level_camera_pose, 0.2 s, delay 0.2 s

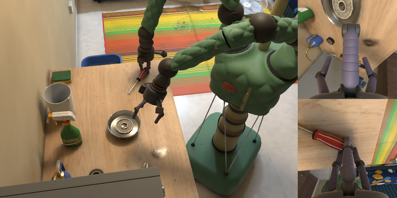R 1 1187 1141, 0 100 0, -54 0 84, 31. L -7 1045 738, -38 88 -28, 70 47 54, 102. Camera 1203, 1 78 62, 100 -1 0
R500797535500600500446500584031 L498761435462588472570547554102

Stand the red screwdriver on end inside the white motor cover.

R499787534500600500446500584019
